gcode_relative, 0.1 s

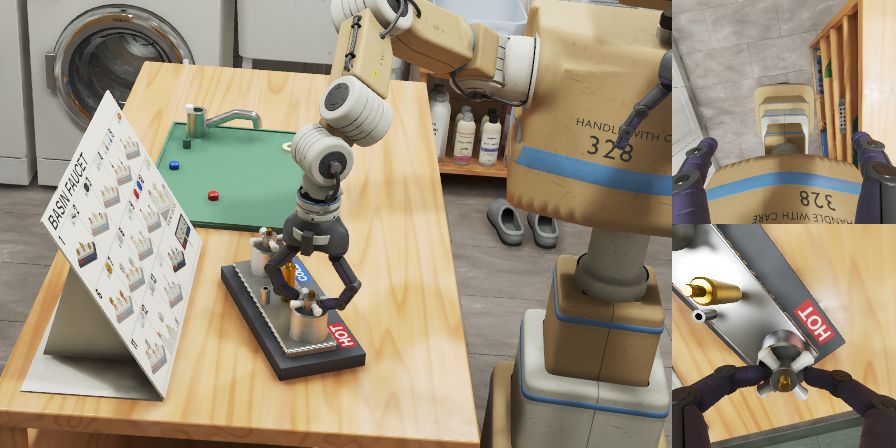R 441 -483 946, 0 0 -100, 21 98 0, 34, tips 0 -26 130, 0 25 131. L 283 -8 1186, 0 0 -100, 0 -100 0, 126, tips 0 75 146, 0 -74 147. Base. Camera 1752 -336 1810, -87 -8 -48, -13 99 8

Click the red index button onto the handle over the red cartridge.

T1 G91 G1 X-0.5 Y0.0 Z1.4 A0.0 B0.0 C0.0 S33.0
